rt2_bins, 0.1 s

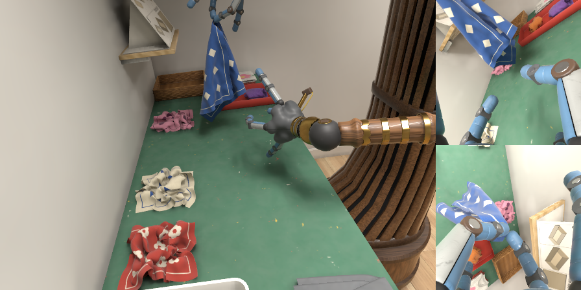R 652 -66 490, 59 1 -81, 47 -82 33, 0, tips 0 -12 175, 116 0 177, 1 7 173, -116 0 177. L 541 170 200, 41 -90 -17, -91 -42 0, 60, tips 0 40 178, 146 0 157, 0 -40 178, -146 0 158. Base. Camera 706 1048 644, -1 -85 -52, -99 7 -10

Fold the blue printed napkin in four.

0 128 128 128 128 128 128 255 128 128 128 128 128 128 128 128 128 128 128 128 128 128 128 128 128 128 176 128 128 128 128 128 128 128 128 128 128 128 128 128 128 128
